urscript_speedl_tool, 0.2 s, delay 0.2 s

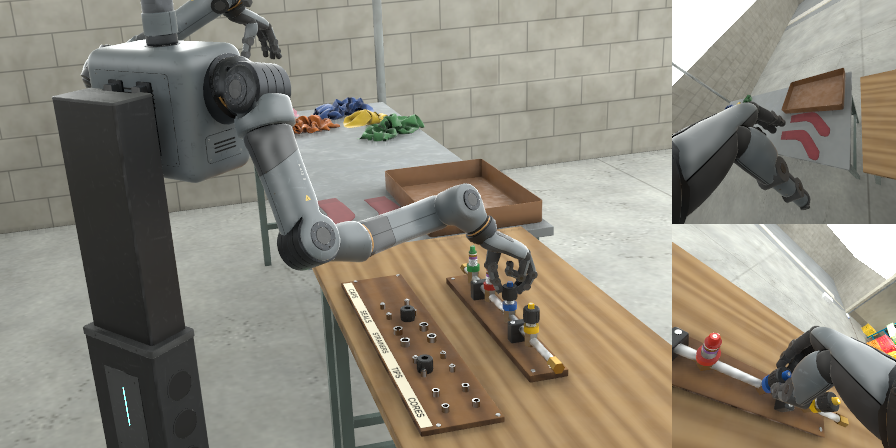R 312 738 1615, -1 100 -1, 100 1 5, 22, tips 17 27 123, 25 65 124, 6 67 124, -13 42 56. L -218 311 2187, 0 100 0, -61 0 -79, 96, tips 17 13 122, 29 -106 123, 6 -107 125, -18 -107 121. Base. Camera 841, -2 34 94, 100 7 0

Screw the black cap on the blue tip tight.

speedl(in_tool([-0.001, 0.004, -0.004, 0.01, -0.01, 2.03]), a=5) # right
rq_move(235) # right
set_thumb([0.000, 0.000, 0.000]) # right
set_index([0.000, 0.000, 0.000]) # right
set_middle([0.000, 0.000, 0.000]) # right
set_ring([0.000, 0.000, 0.000]) # right
speedl(in_tool([0.000, 0.000, 0.000, 0.00, 0.00, 0.00]), a=5) # left
rq_move(0) # left
set_thumb([0.000, 0.000, 0.000]) # left
set_index([0.000, 0.000, 0.000]) # left
set_middle([0.000, 0.000, 0.000]) # left
set_ring([0.000, 0.000, 0.000]) # left
set_base([0.000, 0.000, 0.00])
